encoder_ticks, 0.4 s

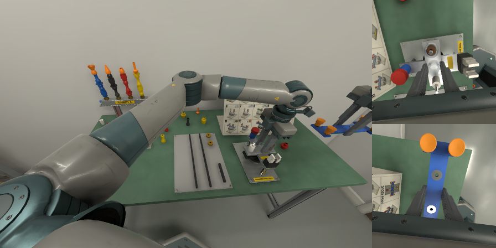R joints 95 36 -83 54 87 -100 -101, 767 -388 197, 0 0 -100, -86 -50 0, 37. L joints 91 1 -90 79 -89 90 19, 605 -113 115, -1 0 -100, -86 -51 0, 31. Torso joints 697. Base. Head 26 42. Camera 133 34 579, 66 33 -67, 44 -90 0
3131,2452,1106,2665,3041,907,894,37,3089,2056,1027,2944,1040,3077,2262,31,697,0,0,2048,2343,2526

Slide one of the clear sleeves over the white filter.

3132,2453,1106,2667,3042,906,895,26,3109,2054,1037,2943,1053,3094,2264,25,697,0,0,2048,2343,2526
